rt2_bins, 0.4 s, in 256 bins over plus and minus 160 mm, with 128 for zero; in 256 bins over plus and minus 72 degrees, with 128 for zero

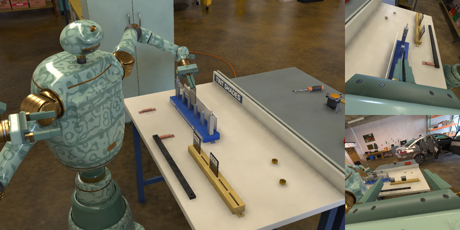R 255 -350 478, 59 81 -7, 81 -58 3, 110. L 250 572 203, 62 -50 -60, -63 -78 -1, 4. Base. Camera 1016 -932 1025, -44 74 -51, 86 50 -2

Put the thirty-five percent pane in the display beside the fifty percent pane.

0 128 128 128 128 128 128 0 127 128 91 128 128 128 254 128 128 128
